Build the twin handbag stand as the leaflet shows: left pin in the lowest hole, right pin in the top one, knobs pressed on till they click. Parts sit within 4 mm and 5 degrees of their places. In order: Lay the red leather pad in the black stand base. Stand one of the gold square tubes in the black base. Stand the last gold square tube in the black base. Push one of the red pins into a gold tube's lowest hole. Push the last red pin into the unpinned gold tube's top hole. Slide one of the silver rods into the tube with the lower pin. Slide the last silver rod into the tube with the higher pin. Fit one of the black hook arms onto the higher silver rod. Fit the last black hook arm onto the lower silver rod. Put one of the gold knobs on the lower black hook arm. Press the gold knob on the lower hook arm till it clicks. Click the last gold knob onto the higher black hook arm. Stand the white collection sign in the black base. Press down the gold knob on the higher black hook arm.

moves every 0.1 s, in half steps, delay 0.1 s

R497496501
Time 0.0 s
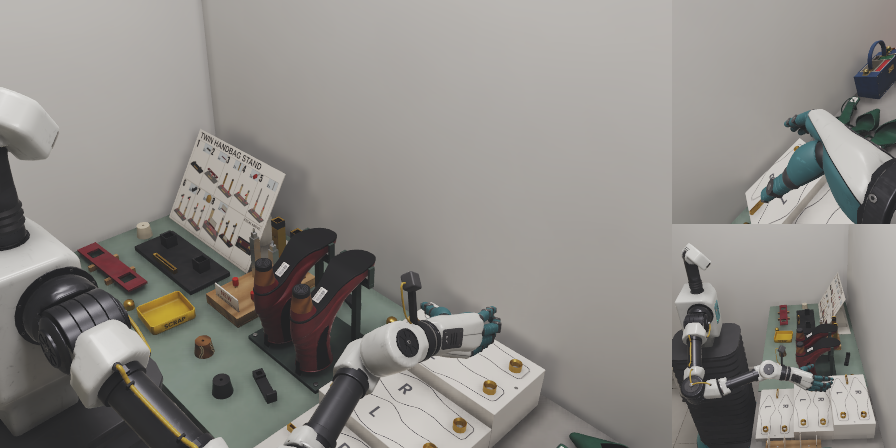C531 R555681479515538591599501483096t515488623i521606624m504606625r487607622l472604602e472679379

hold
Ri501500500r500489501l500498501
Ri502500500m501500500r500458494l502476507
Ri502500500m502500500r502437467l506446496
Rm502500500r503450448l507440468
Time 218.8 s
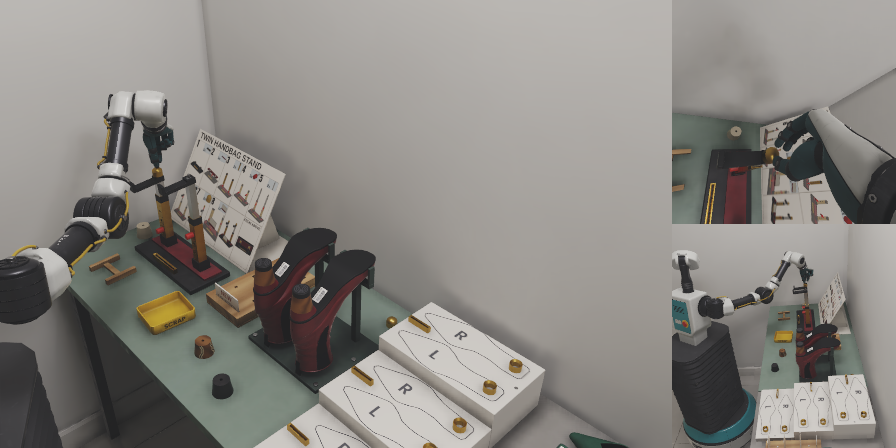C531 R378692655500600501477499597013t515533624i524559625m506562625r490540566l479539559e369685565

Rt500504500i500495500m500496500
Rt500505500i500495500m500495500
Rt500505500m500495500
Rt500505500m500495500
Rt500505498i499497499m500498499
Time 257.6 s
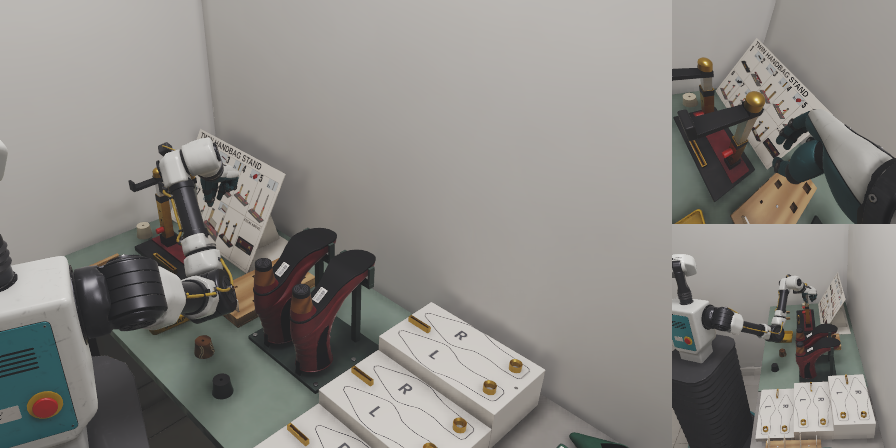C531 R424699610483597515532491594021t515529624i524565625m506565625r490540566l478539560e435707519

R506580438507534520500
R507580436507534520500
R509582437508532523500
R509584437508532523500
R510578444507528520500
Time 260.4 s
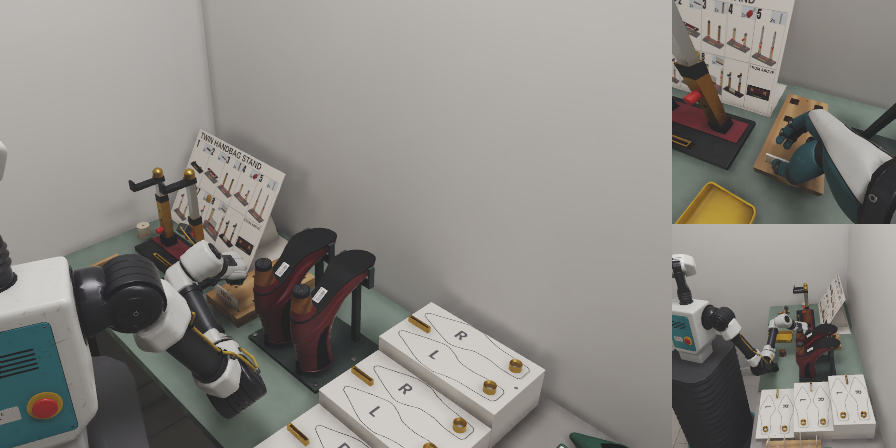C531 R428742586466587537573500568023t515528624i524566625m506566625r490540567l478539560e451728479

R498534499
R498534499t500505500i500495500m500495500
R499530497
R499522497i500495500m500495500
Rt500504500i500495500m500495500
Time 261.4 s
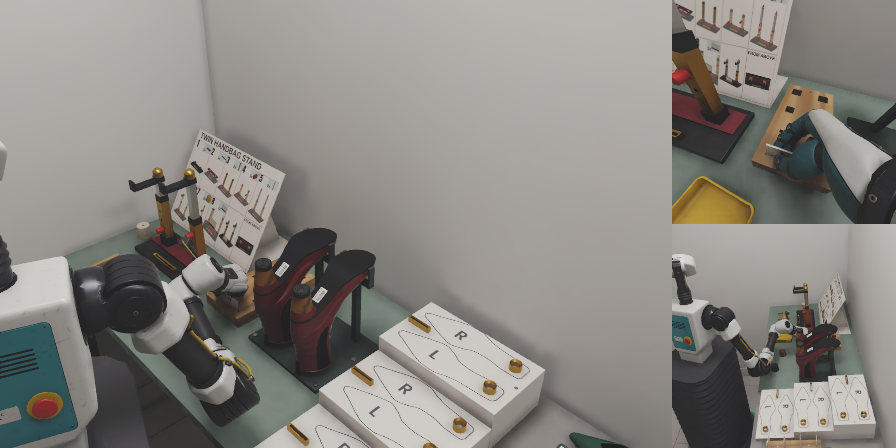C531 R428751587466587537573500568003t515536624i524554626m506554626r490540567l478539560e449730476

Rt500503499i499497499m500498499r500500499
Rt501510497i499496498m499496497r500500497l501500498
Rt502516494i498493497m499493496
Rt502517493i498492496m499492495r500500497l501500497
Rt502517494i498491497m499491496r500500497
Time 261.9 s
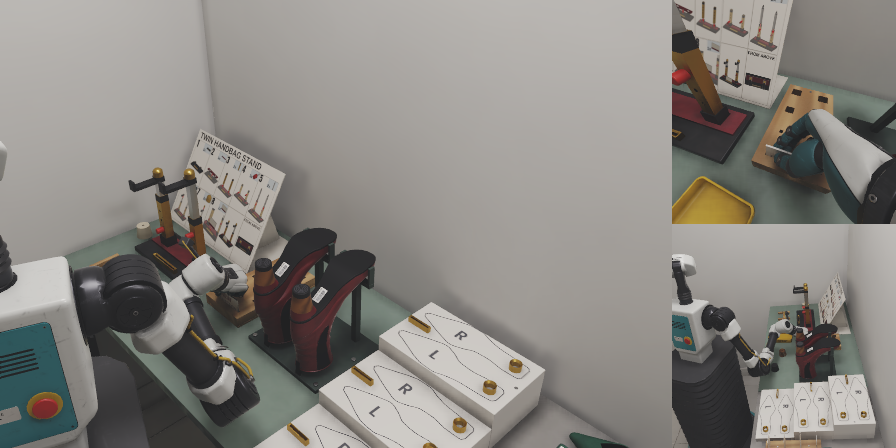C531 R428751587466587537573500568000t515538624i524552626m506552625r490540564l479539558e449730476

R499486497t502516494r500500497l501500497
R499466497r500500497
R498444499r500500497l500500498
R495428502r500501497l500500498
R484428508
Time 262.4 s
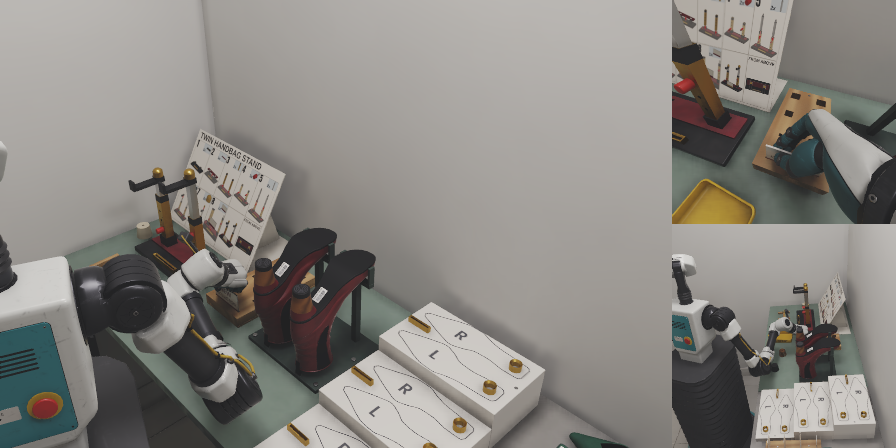C531 R428746586466587537573500568000t515538624i524551626m506551626r490540560l479539555e450729478

R465440516500502500500r500501498l500501498
R443456528
R422464542503502499500
R410468552r499501499l500501499
R402472555
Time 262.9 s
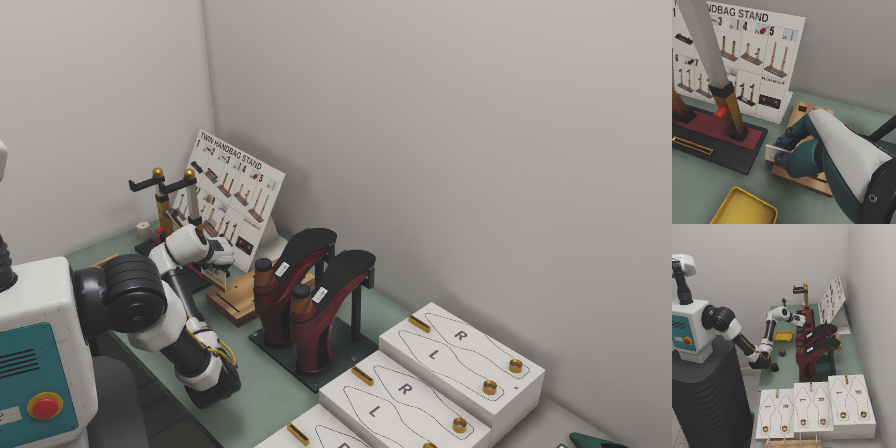C531 R420734591466587537574500567000t515538624i524551626m506551626r490541557l479540552e435730488

R399474556
R400478559r500502499l500501499
R403482562501500498500
R407488568
R415498575
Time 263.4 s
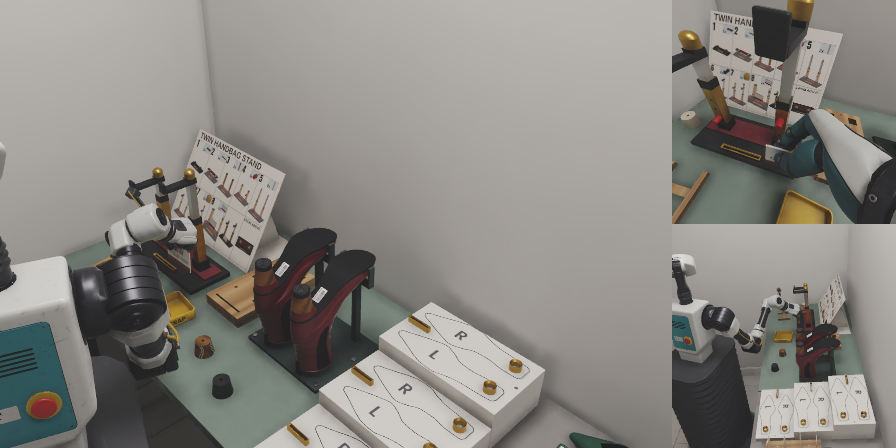C531 R396728605467587538574499567000t515538624i524551626m506551626r490543556l478541551e405724501

R425510584500498500500
R445524586499498502500
R469534580499498502500
R492540562501498503500
R502542538501498503500
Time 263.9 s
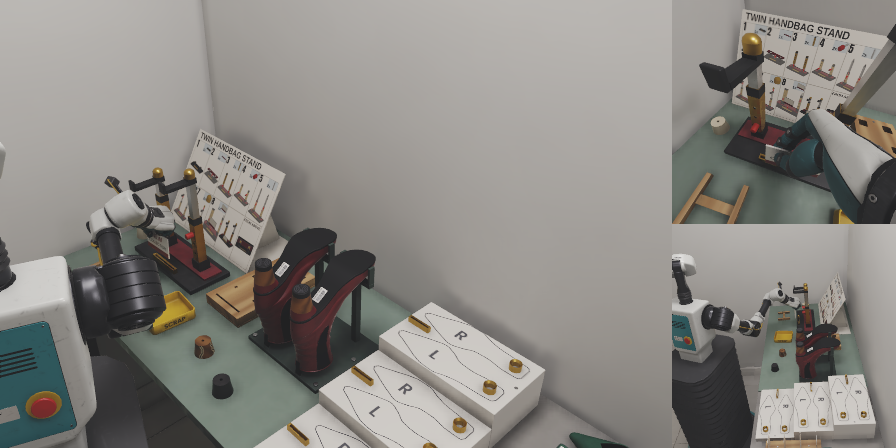C531 R377731625467587536573499568000t515538624i524551626m506551626r490543556l478542551e393708515

R506540518
R505530504
R503518499
R502512496
hold
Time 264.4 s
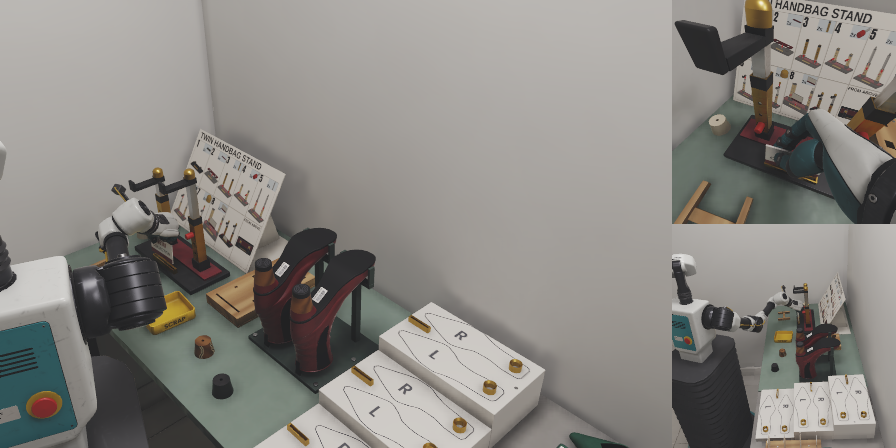C531 R377741632466587536572500569000t515538624i524551626m506551626r490543556l478542551e393704519

Rt501516494m500491495
hold
hold
hold
hold
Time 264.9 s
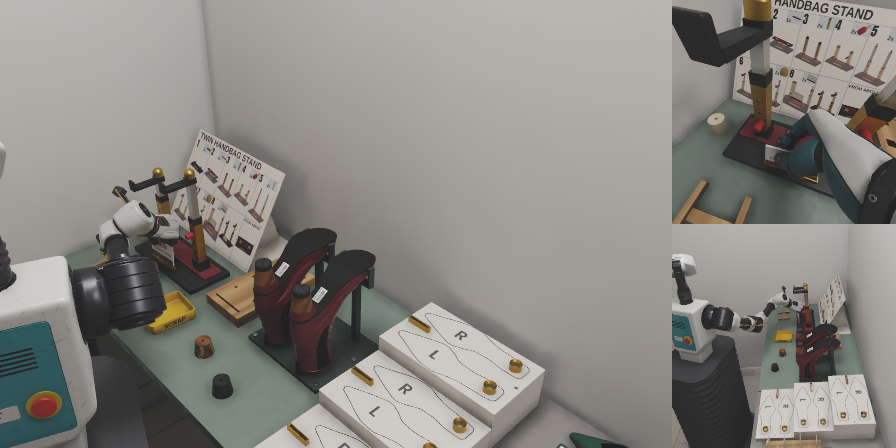C531 R377742632466587536573500569000t515538624i524551626m507551626r490543556l478542551e394704519

hold
R499496497
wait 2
R499496497
hold
R499498497501502498500
R499498497503504497500
R497498497504506495500
R498500495504506495500
R500500496504506495500
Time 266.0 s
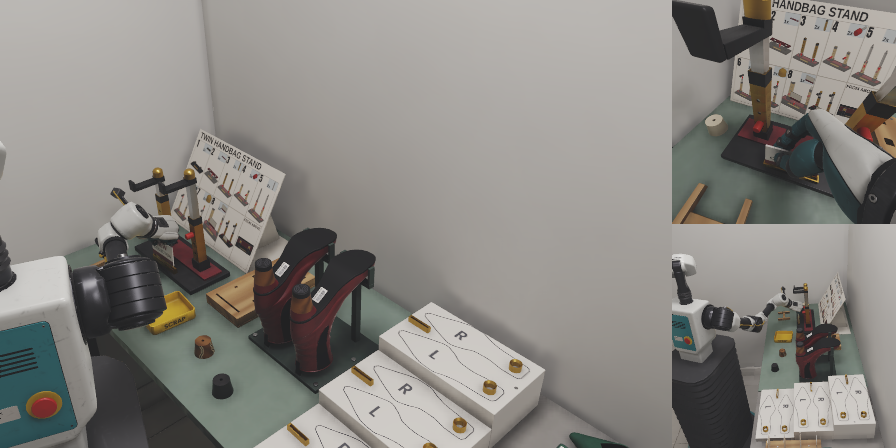C531 R377743633468587538574498567000t515538624i524551626m507551626r490543556l478542551e393704518

R500500496504506495500
R499498497504506495500
R499498497504506495500
hold
hold
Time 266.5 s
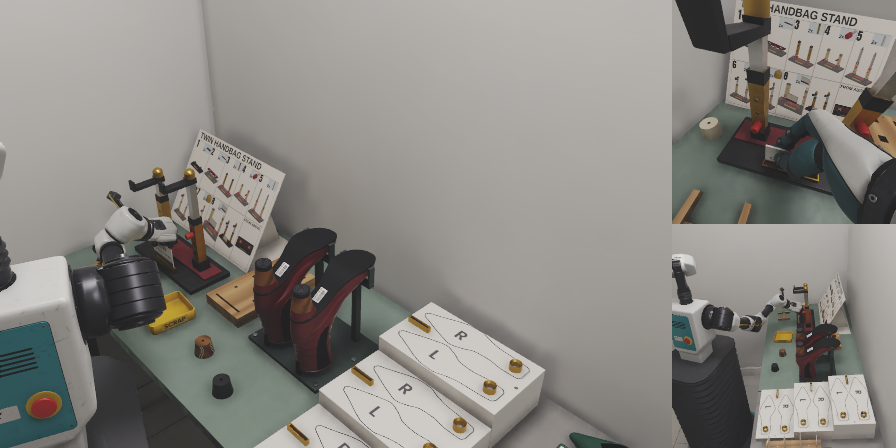C531 R377744632474587543578492563000t515538624i524551626m507551626r490543556l478542551e392704518

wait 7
R500496496
hold
R500496496
hold
hold
R499502497
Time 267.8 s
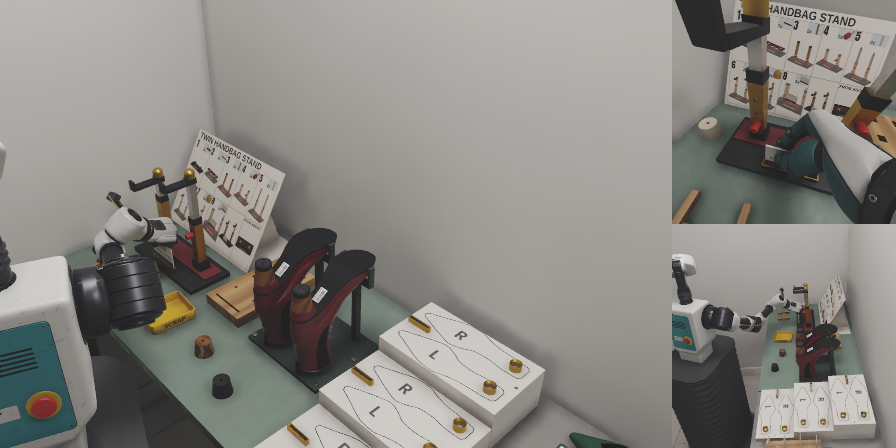C531 R377744632474587543578492563000t515538624i524551626m507551626r490543556l478542551e392704518

R500510496
R500514496501498498500
R502516496
R501508498
hold
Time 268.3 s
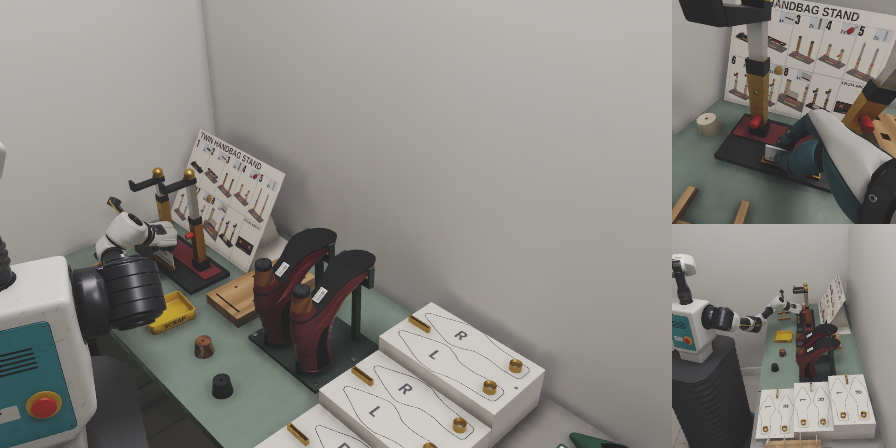C531 R377747632474587543577491563000t515538624i524551626m507551626r490543556l478542551e392705518

R499496497
Rt502516494i498493497m498490494
hold
hold
Rt501508498i499496499m499495498
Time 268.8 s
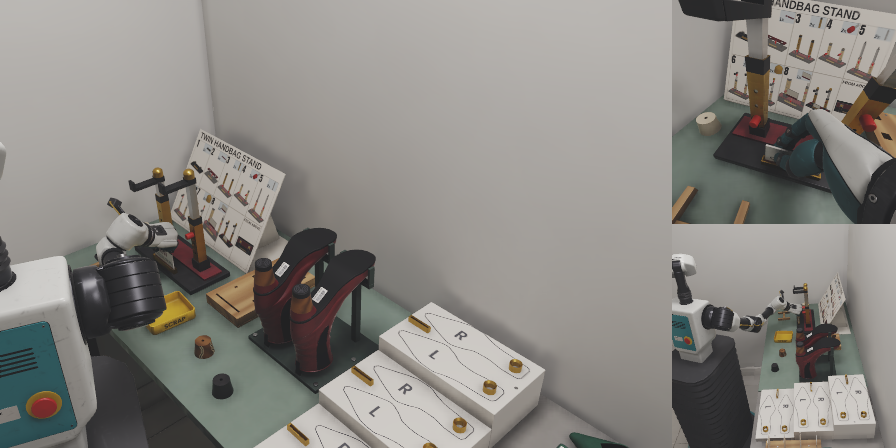C531 R377748632474587543577491563000t515538624i524551626m507551625r490543556l478542551e392705518

Rt499500500i500499500m501500500
Rt500498500i500502500m500502500
Rt500496500i500505500m500504500
Rt500492499i500513500m500512499r500499502l500499501
Rt500491500i500517500m500510500r500496504l501498505
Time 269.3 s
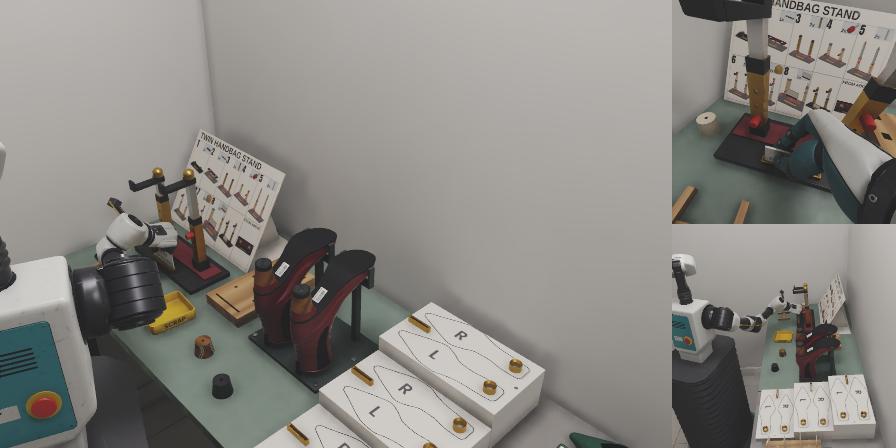C531 R377748632474587543577491563004t515534624i524552626m507554626r490543556l478542551e392705518

Rt500496500i500510499r500499505l500499504
Rt500501500i500502499r500499503l501498504
Rm499500500r500500502l501499504
Rr500500502l501499504
Rr500500502
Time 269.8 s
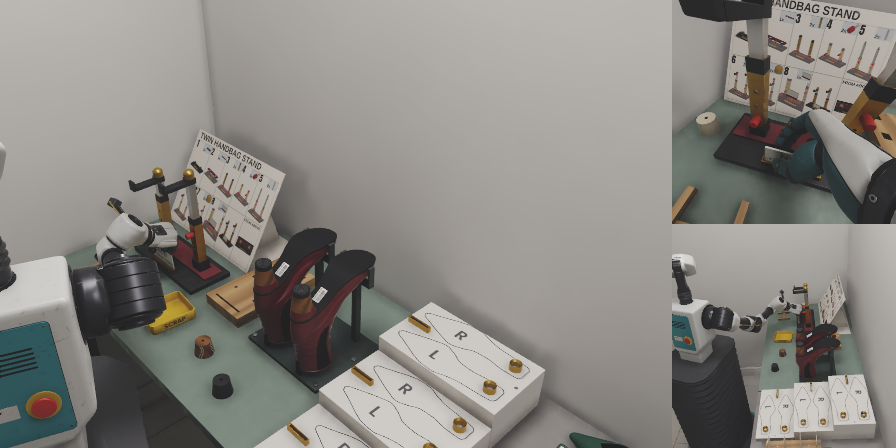C531 R377748632474587543577491563018t515530624i524563625m507563626r490541561l479539557e392705518

Rr500500502
Rr500500502l500500501
Rr500500502
Rr500500502
hold
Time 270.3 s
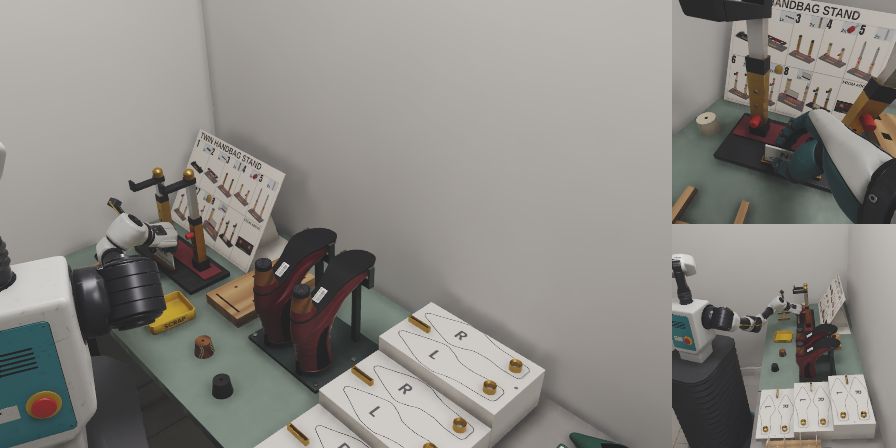C531 R377748632474587543577491563018t515530624i524563625m506563626r490541565l479539560e392705518

hold
hold
hold
hold
hold
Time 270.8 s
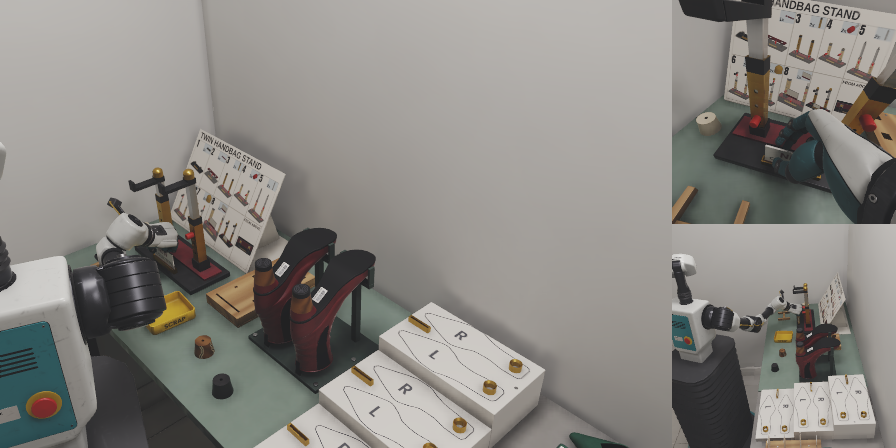C531 R377748632474587543577491563018t515530624i524563625m506563626r490541566l479539560e392705518

hold
R499474497
R499450497498500499500t500494501i500506500m500507500
R494422498495500496500t500486501i500514500m500514500
R493404497490498492500t500487500
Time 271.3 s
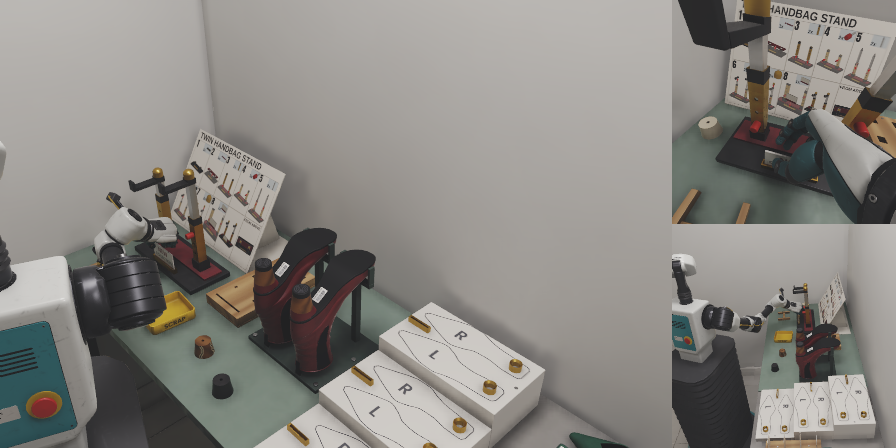C531 R377744632474587543577492563020t515529624i524564625m506564626r490541566l479539560e392705518

R484392496483496482500
R480388496478494476500
R483384495473492472500
R492382494472488473500
R505378493474484479500
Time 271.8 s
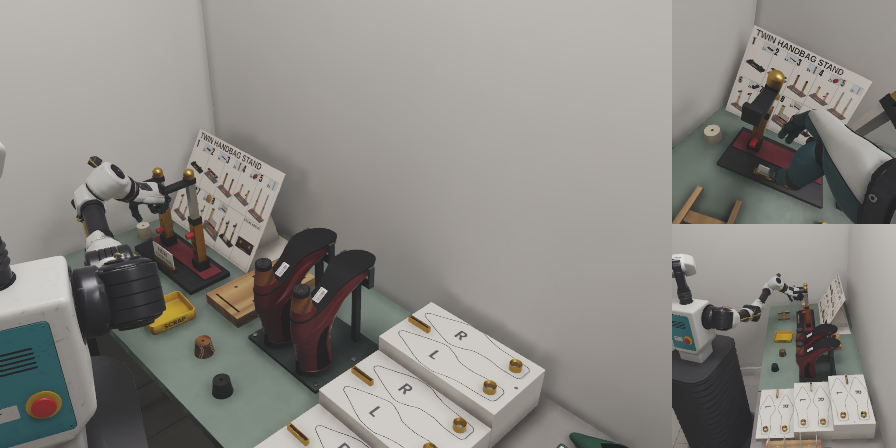C531 R375717631489596526572490568046t514516624i524577625m506577626r490541566l479539560e386691524

R521380491479478483500
R539384490484476487500
R550390488487474490500
R563396485488472493500
R571402479490472494500
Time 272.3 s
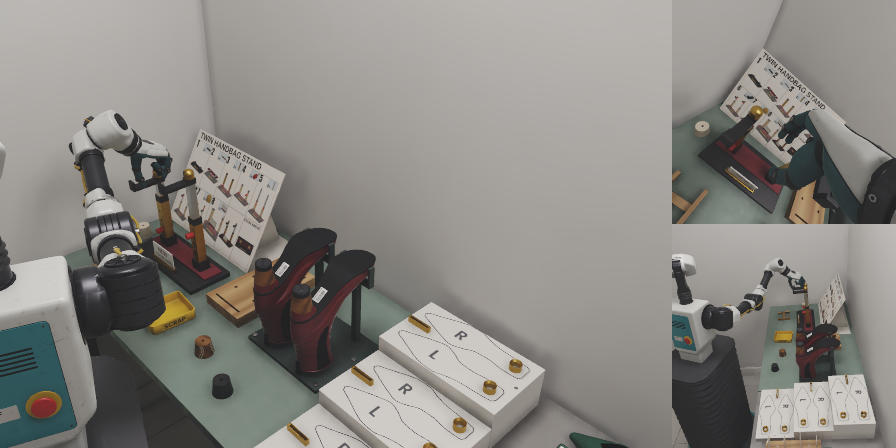C531 R383690629498599510557493582046t514516624i524577625m506577626r490541566l479539560e386675531

R579410476491472496500
R578422474491472496500
R573438476491474496500
R563454478493476497500
R545482484494482498500
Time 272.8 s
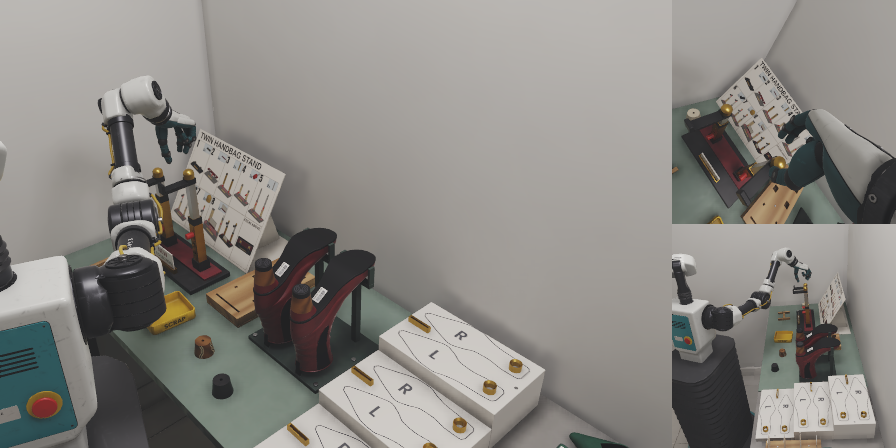C531 R400672624500600503538498593046t514516624i524577625m506577626r490541566l479539560e397671536

R531504489496488498500
R514518493
R506518496
R499514497
R499508497
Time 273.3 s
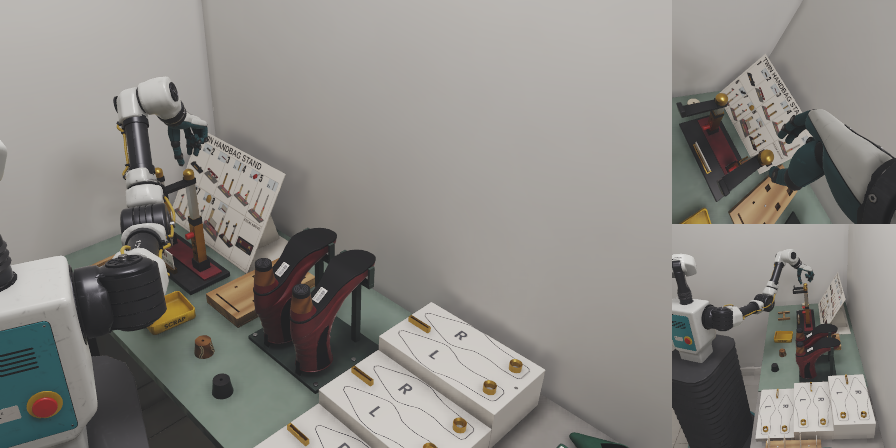C531 R407674623501600500529500596046t514516624i524577625m506577626r490541566l479539560e403674537

hold
R499498497
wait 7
R498496495
hold
hold
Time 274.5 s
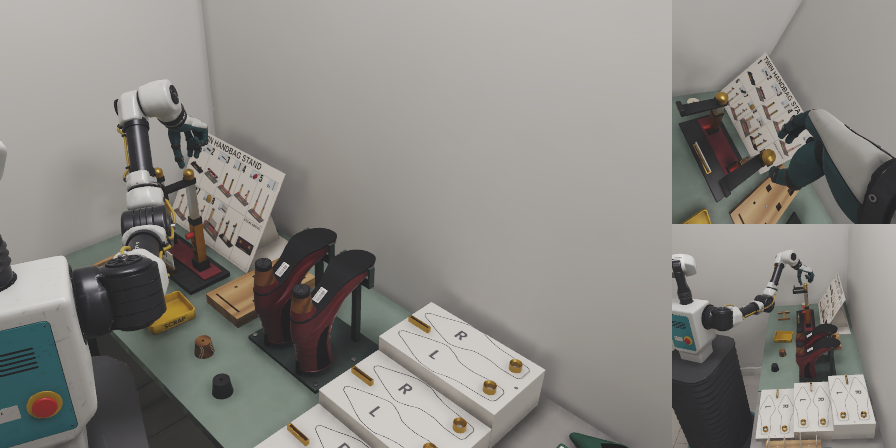C531 R407675623501600500529500596046t514516624i524577625m506577626r490541566l479539560e403675536

hold
R499510497
R496524498
R498536499
R498536499499498502500t501506500i500495500m500494500
R499532497
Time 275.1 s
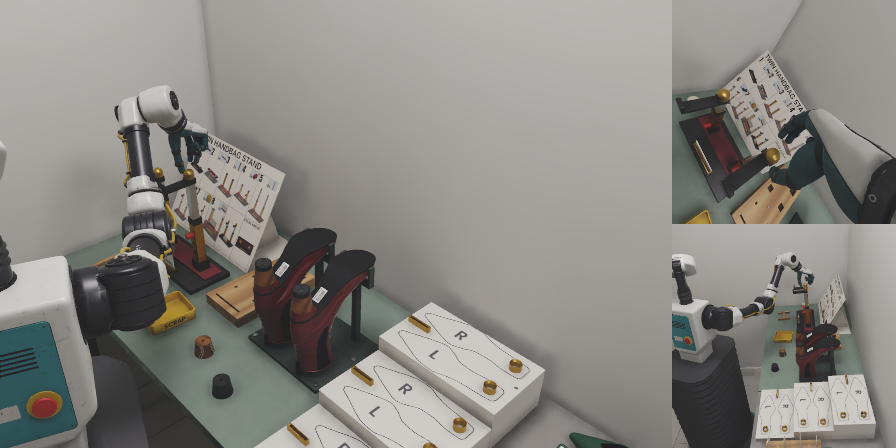C531 R407679623501600500529500596046t514516624i524577625m506577626r490541566l479539560e404678535

R500524496t500505500i500495500m500494500
R500512496502500501500t500504500i500495500m500494500
R499502497t500504500i500495500m500494500
Rt500504500i500495500m500494500
Rt500504500i500495500m500494500
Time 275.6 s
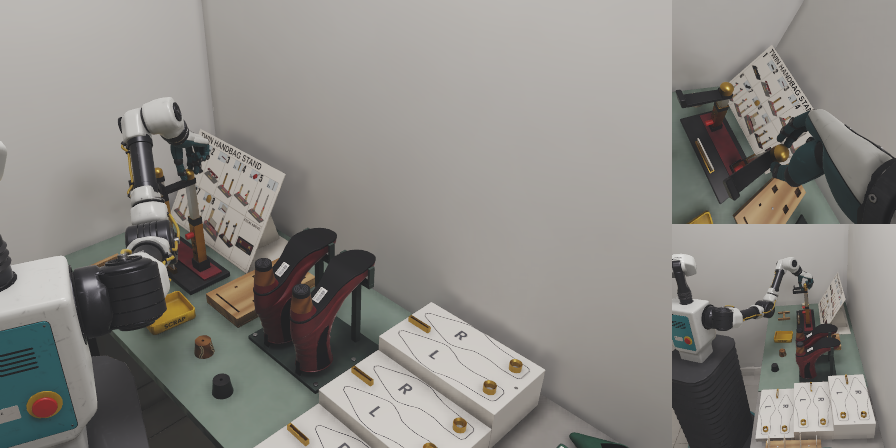C531 R407685623500600500528500596029t515524624i524569625m506567626r490541566l479539560e405682534

Rt500504500i500495500m500494500
Rt500499500i500494500m500499499
Ri500494500
Ri500494500
Rt501512497i499496498m500494498r500500499l500500499
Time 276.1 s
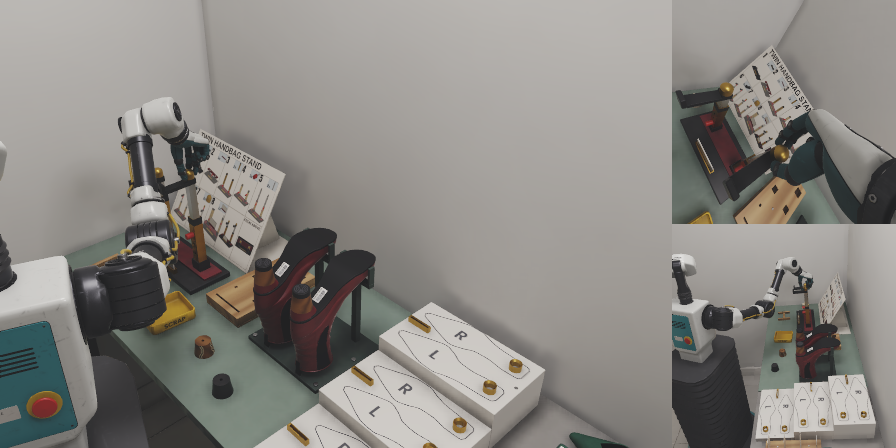C531 R407685623500600500528500596023t515525625i524562626m506563626r490541566l479539560e405682534

Rt502520495i498494497m500491497r500500497l501500497
R498494495t501515497i499497498m500494499
R497490497t501515497i499494498m499493498r500500497l501501497
R499488497t501517495i499492497m499491496r500500497l501501497
R499486497t501518495i498491497m499490496
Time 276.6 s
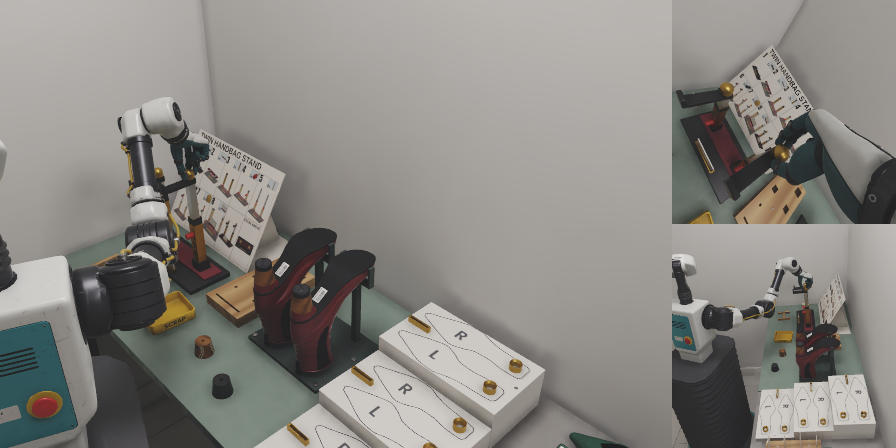C531 R407685623500600500528500596020t516527624i524561625m506562626r490541563l479539557e405682534

Rt501521493i498490496m500489495r500500497l500500498
Rt502523492i498489496m500488494l500500498
Rt502525491i498488496m500487494r500501497l500500498
Rl500501498
hold
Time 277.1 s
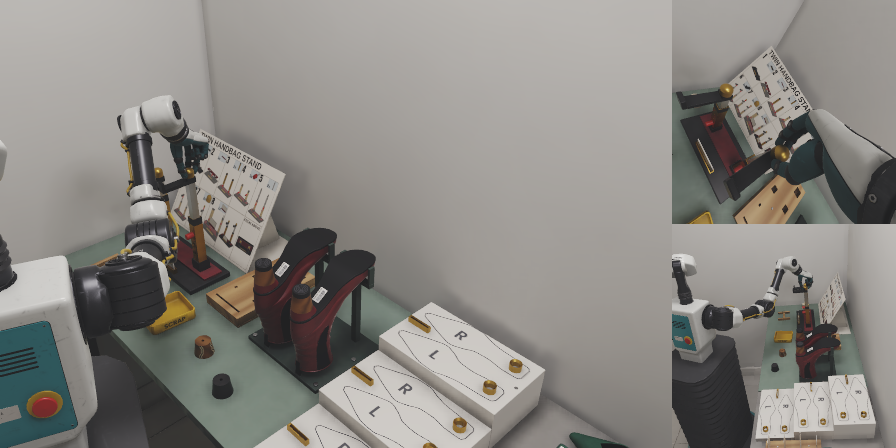C531 R407684623500600500528500596019t516528624i524561625m506562625r490541558l479540553e405682534

Rr499501499
hold
Rr500501499l500501499
hold
R501494498496500500500
R503494503490496503500
R503494503490496504500
R502500501
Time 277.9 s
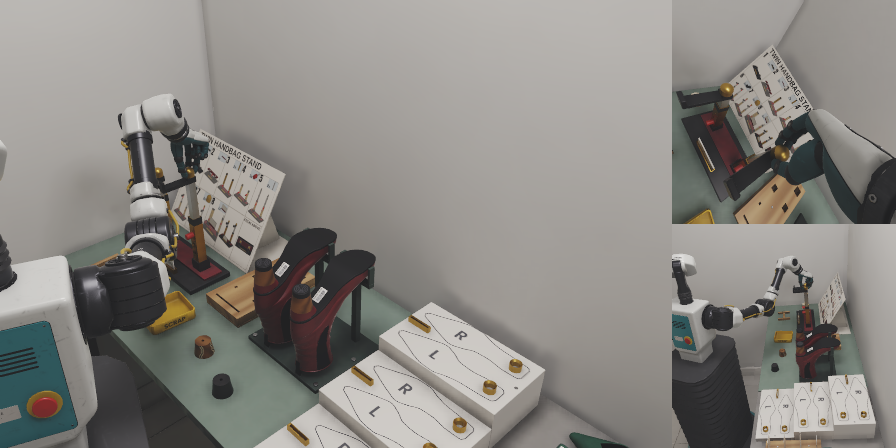C531 R407684623499600497527503596019t516528624i524561625m506562625r490542556l478542551e405679535

R500500496497498501500
R497498492
hold
hold
hold
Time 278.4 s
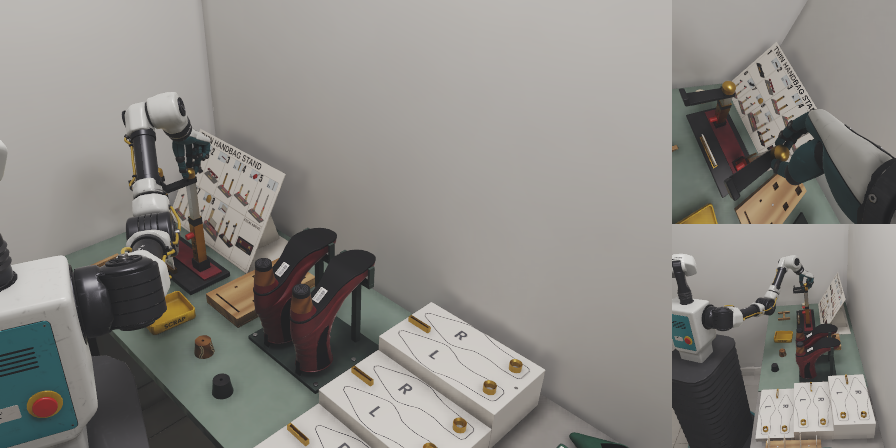C531 R407684623498600494526506596019t516528624i524561625m506562625r490542556l478542551e405678536

R500496496t501519494i499491497m499490496
Rt500507499i500497499m500496499
R500494496t500499500i500501500m500501500
Rt500497500i499504500m500503500
Rt500496499i499505500m500505500
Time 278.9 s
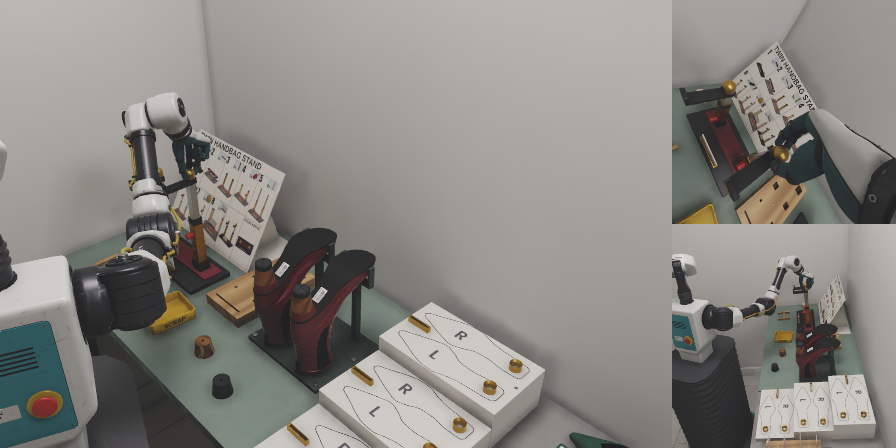C531 R407685623498600494526506596021t516526625i524561625m506562625r490542556l478542551e406679536

Rt500491500i500513500m500512500r500500503l500499504
Rt500494500i500510500m500510500r500499504l500499503
Rt499497500r500500505l501498505
Rt499501500r500499504l500500503
Rr499500503l500500503
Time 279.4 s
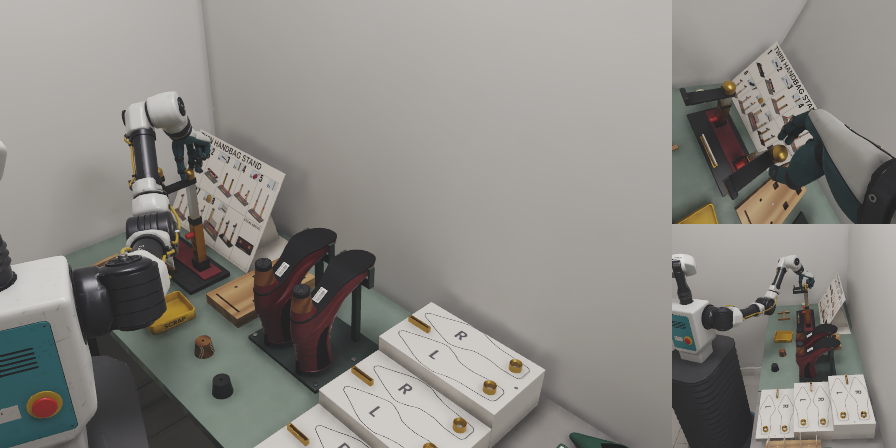C531 R407684623498600494526506596041t515518624i524574625m506575625r490542561l479540555e406678536

Rl500500502
Rr500500502
Rl500500501
Rr500500502l500500501
Rr500499501
Rr500499501
Rr500499501
Rl501499501
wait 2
R497496497504502500500
R496498494508504497500t500505500i500495500m500495500
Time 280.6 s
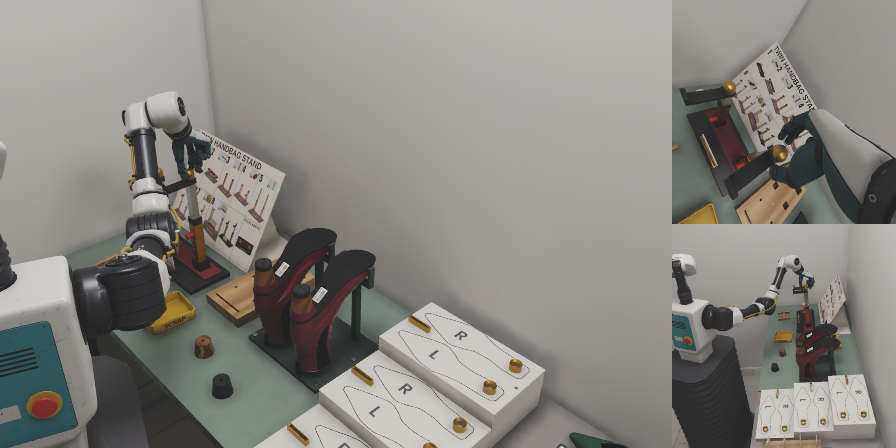C531 R407684623498600494526506596040t515519624i523574625m506575625r490540566l479539560e406678536

R496500494510504496500
R497498497508504497500t500505500i500495500m500495500
R499498497505502498500t500504500i500495500m500495500
Rt500504500i500495500m500495500
Rt500504500i500495500m500495500
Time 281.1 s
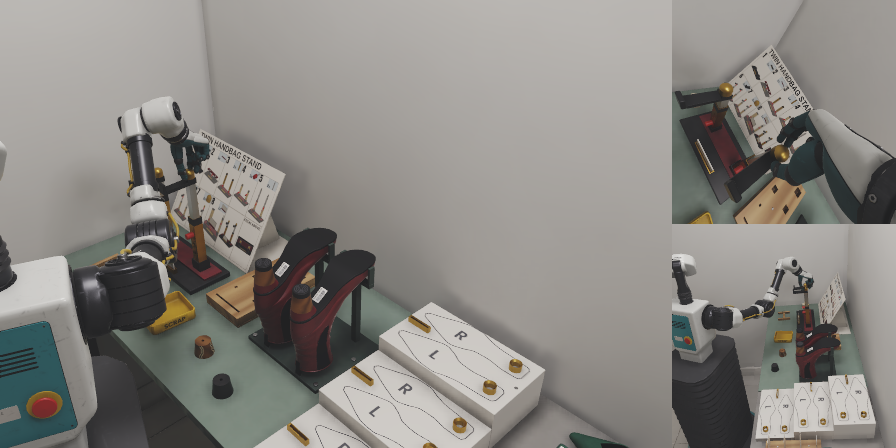C531 R407685623500600500529500596030t515524624i523569625m506569625r490540566l479539560e405682534

Rt500505500i500495500m500495500
Rt500500499i500495500m500495500
Rt501509497i499496498m500496498r500500499l500500499
Rt502520494i499493497m500493496r500500497l500500498
Rt503528490i498491496m499491495l501500497
